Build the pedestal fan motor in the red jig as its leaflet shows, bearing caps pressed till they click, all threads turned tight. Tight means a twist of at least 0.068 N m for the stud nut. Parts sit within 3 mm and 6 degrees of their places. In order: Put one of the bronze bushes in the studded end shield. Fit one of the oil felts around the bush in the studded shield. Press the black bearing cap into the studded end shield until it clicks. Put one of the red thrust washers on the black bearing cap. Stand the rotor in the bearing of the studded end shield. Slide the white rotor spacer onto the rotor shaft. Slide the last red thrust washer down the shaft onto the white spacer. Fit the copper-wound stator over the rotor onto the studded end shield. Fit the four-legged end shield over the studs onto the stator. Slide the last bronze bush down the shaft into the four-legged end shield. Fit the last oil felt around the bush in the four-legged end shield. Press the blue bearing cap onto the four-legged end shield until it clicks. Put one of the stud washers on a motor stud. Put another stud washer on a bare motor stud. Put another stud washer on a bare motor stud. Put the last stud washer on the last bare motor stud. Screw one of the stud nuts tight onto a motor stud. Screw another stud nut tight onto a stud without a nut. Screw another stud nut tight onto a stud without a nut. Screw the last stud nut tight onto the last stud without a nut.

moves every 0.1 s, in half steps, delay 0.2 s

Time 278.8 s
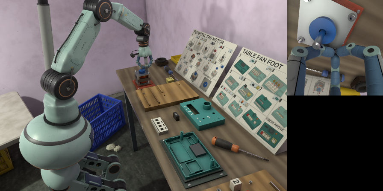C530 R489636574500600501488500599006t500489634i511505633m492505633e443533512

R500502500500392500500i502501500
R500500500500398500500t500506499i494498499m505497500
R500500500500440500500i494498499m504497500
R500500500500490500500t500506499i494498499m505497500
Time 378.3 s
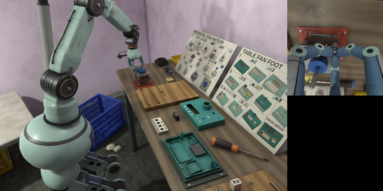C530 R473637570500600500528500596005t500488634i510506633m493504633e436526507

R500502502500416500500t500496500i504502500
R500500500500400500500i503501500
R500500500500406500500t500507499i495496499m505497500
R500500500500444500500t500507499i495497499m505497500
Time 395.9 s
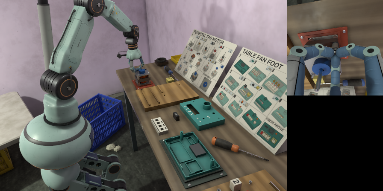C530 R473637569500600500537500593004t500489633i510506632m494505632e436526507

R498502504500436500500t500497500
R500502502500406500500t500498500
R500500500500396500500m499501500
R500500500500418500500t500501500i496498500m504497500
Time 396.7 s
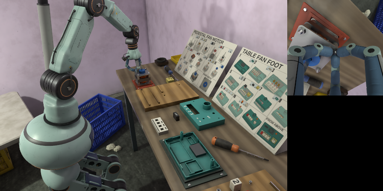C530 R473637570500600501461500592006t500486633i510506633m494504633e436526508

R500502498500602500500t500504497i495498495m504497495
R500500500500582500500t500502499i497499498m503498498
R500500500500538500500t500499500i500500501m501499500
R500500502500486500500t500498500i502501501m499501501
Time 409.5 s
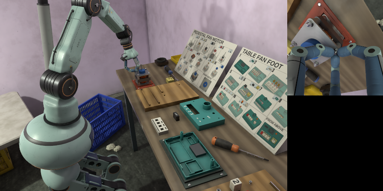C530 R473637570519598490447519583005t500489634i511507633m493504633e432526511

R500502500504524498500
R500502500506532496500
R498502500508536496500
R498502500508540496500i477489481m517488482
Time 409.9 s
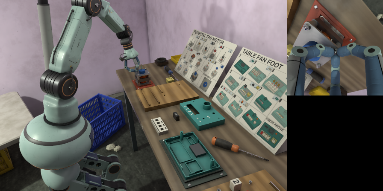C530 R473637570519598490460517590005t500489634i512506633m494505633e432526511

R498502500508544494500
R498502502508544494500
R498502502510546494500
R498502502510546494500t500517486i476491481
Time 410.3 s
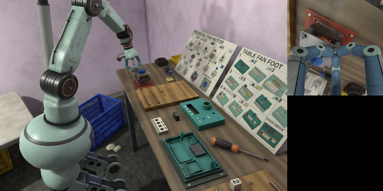C530 R473637569519598489493512599005t500490633i512505633m495505633e432526511

R500500502496488502500
hold
hold
Ri477492480m517486481
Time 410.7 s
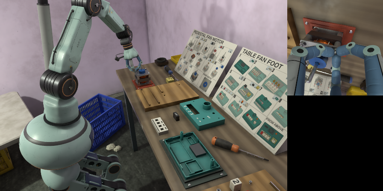C530 R473637569519598489505510599005t500489633i512505633m494506633e432526511

hold
Rt500512491i484494488m512490488
Rt500503498i496499498m503497498
R500498500t500498500i501501500m499501500
Rt500496500i503502500m497502500
R500492500t500499500i501501500m499501500
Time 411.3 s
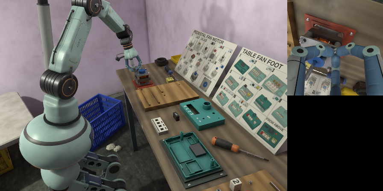C530 R473637569519598489500511599004t500489634i511505633m494505633e432526511

R500478500t500496500i504502500m494503500
R502464498502504500500i502502500m494503500
R502448492504514502500t500497499
R504442478506526504500m496501500
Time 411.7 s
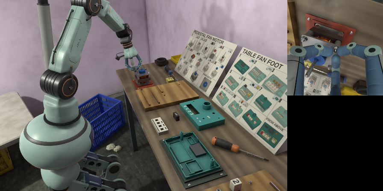C530 R473635569519598489500511599009t500487634i513506633m492506633e432525510

R509454456508530506500i500501499
R513472438508532506500
R515494426508534506500
R517512424508536506500
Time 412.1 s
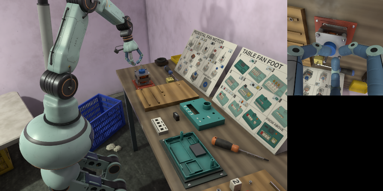C530 R474623562514599491519506598017t500484633i514508633m486509633e430519499

R515524424506536508500
R515532424506536508500
R515536426508536506500
R515538430508534504500
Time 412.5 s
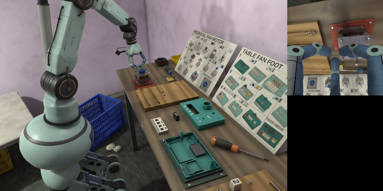C530 R477625548508600494541502591017t500484633i514508632m486509633e430516492

R513540438506532504500
R511536448506528504500
R507528464504520504500
R502518480502512502500
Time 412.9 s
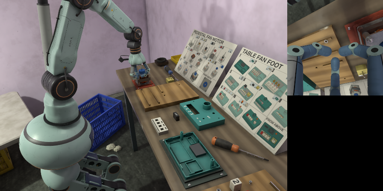C530 R480634533503600499563499577017t500484633i514508632m486509633e431515487

R502510492
hold
R500500500500500500500
hold
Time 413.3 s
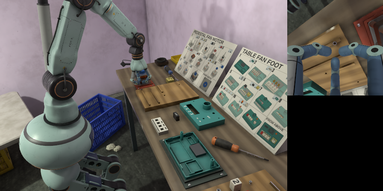C530 R481638528501600501571499570017t500484633i514508632m486509633e433516486

R500504500
R500518500
R500534498
R502544498500498502500
R502542500
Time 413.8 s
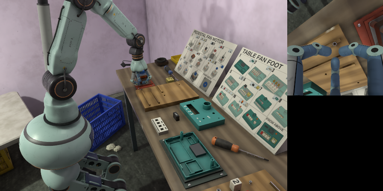C530 R481640528501600501571499570017t500484633i514508632m486509633e434516487

R500530500
R500518500
R500508500
hold
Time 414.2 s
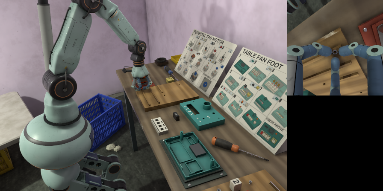C530 R481648527500600501571500571017t500484633i514508632m486509633e439520490

hold
Rt500505500i496498500m504497500
hold
Rt500505500i496498500m505497500
Rt500505500i496498500m505497500
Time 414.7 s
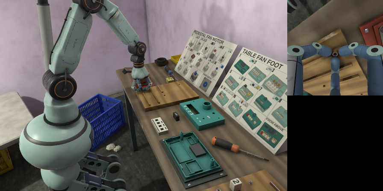C530 R481649527500600501571499571016t500485633i514508632m486508633e439520491

Rt500504500i496498500m505497500
Rt500500499i499500500m501499499
Rt500501498i497498497m504498496
Rt500503497i496497496m505497495
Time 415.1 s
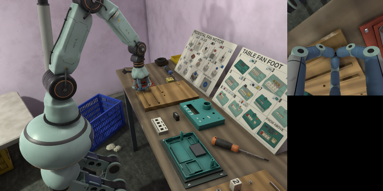C530 R481649527500600501571499571005t500490633i510506633m491505634e439520491

Rt500503498
Rm504498497
hold
Ri495497497m505497497
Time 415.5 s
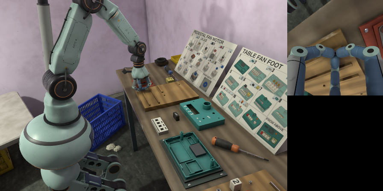C530 R481649527500600501571499571005t500490632i510505632m491505632e439520491

hold
R500498500
R500490500
R500478500
R502460502
R506446512500498500500
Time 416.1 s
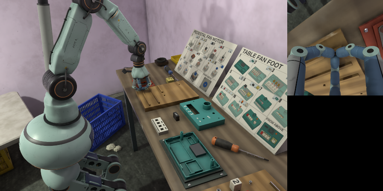C530 R481648527500600501571500571005t500490632i510505632m491505633e438519490

R515438538500494500500
R525440564500490500500
R533450580500488500500
R535460589500490500500
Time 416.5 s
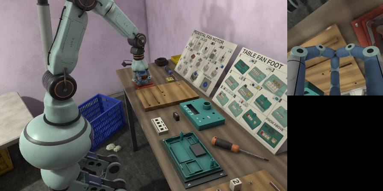C530 R483637531500600501569499572005t500490632i510505632m491505633e435517488

R535472585500490500500
R529482574500492500500
R521494554500494500500
R514502534
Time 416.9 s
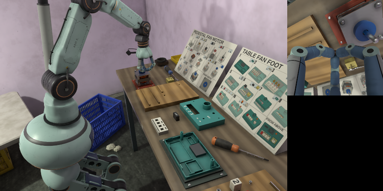C530 R490628549500600500563500578004t500490632i510505632m491505633e438521495

R506502514502498500500
hold
R500500500
hold
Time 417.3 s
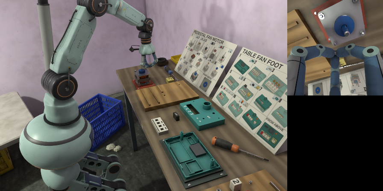C530 R494627557500600500561500580004t500490632i510505632m491505633e441525500

R500504500500500498500
R500516498
R500526498
R500530498
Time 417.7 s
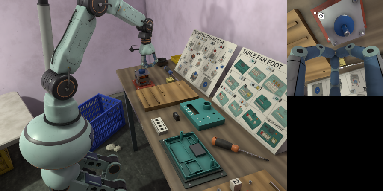C530 R494628558500600501561499580005t500490632i510505632m491505633e441525500

R502526500
hold
R500504500
hold
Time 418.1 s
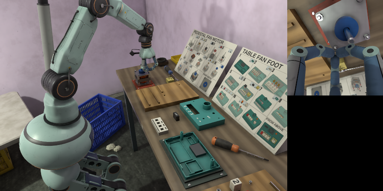C530 R494634557500600501561499580005t500490632i510505632m491505633e443527502

hold
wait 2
R500504500
R500506500i495496496m504497497
R500506500
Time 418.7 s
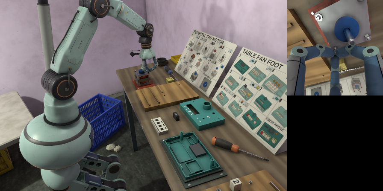C530 R494634557501600501561499580005t500490632i510505632m491505633e443527502

R500506500
R500506500i496497496m504498497
R500506500t500502499i497498497m502499498
R500506500
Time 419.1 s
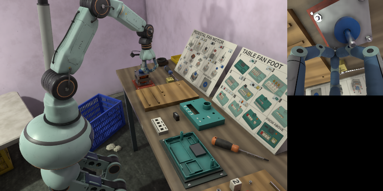C530 R494636557501600501561499580005t500490632i510505632m491504633e443528503

hold
Ri497497497m503498498
Rt500503499i496497497
Rt500503498m504497497
R500500500500502500500t500505497i494495495m506496496
R500500500500504500500t500507495i491494492m509494493
R500500500500518500500t500506497i492495494m507495495
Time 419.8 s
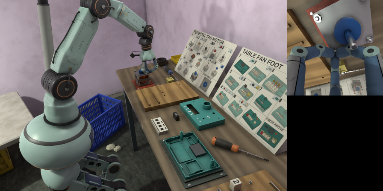C530 R494636557501600501561499580005t500490632i510505632m491505632e444528503

R500500500500556500500t500505497i493495495m506496495
R500500502500588500500
R500500502500602500500i493495494m507495495
R500500500500590500500t500504498i495496496m505497497
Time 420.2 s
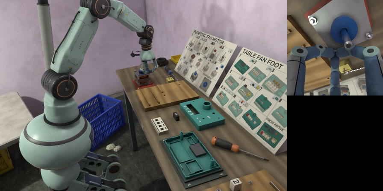C530 R494636557501600501575499566004t500490632i510505632m491505632e443528503

R500500500500548500500t500501499i499499499m501499499
R500500500500496500500t500498500i501501500m499501500
R500500502500444500500t500497500i502501500m498501500
R500500500500406500500t500498500
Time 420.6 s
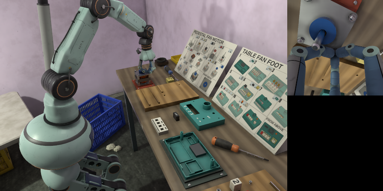C530 R494636557500600500599500512005t500490632i510505632m491505633e444528503

R500500500500392500500
R500500500500404500500t500505500i496498501m505498500
R500500500500448500500m505498500
R500500500500502500500t500505500m505498500
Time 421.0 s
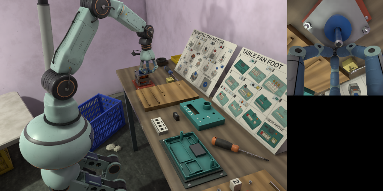C530 R494636557501600500569499573009t500488632i511506632m490505633e443528503

R500502500500558500500t500501499i498499498m502499498
R500504500500596500500t500504496i495497495m506497495
R500504500500610500500
R500502500500598500500t500503498i496498497m504498497
